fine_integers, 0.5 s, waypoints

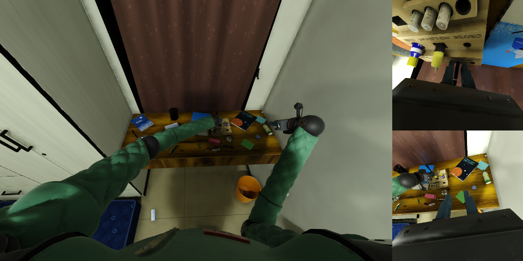R 666 -437 358, 73 10 -68, 14 -99 0, 29. L 974 -177 77, 70 -22 -68, 30 95 1, 17. Base. Camera 142 -4 911, 65 -1 -76, -1 -100 0
66611,-43665,35811,-28164,-1897,-12383,2941,97363,-17750,7671,3586,22977,-1468,1716,0,0,0

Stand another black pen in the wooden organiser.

66615,-43671,35801,-28166,-1905,-12389,2941,96220,-17226,9454,3516,22987,-1484,1636,1,-3,1
